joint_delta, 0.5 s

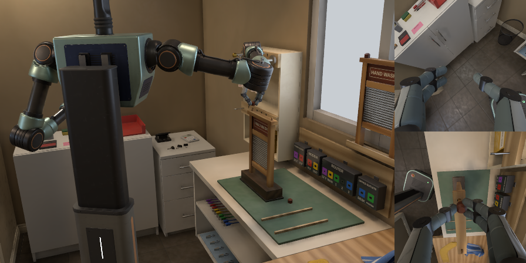R joints 10 74 102 75 -102 71, 430 -518 406, 2 -2 -100, 50 -86 3, 9, tips 0 -14 145, 12 12 146, -12 13 146. L joints -24 16 132 0 -72 84, 419 306 243, 60 14 -79, -19 -93 -31, 49, tips 0 33 145, 12 -33 146, -12 -33 146. Torso joints 930. Base. Camera -1275 -587 803, 94 18 -30, 18 -98 -3

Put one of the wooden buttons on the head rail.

R497496504492498502491t500512495i500490496m500490496 Lt500500500i500500500m500500500 B500500500
